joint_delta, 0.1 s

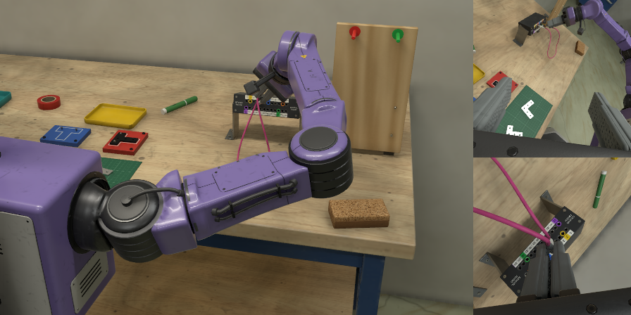R joints 116 63 75 87 97 66 -157, 641 -289 155, 53 45 -71, 16 78 61, 7. L joints 155 60 61 88 133 91 -45, 458 203 406, 22 -82 -52, -84 -43 32, 94. Torso joints 592. Base. Camera -596 -607 717, 83 26 -49, 29 -96 0

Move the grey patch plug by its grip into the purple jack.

R539454471510423544485493 B500500500
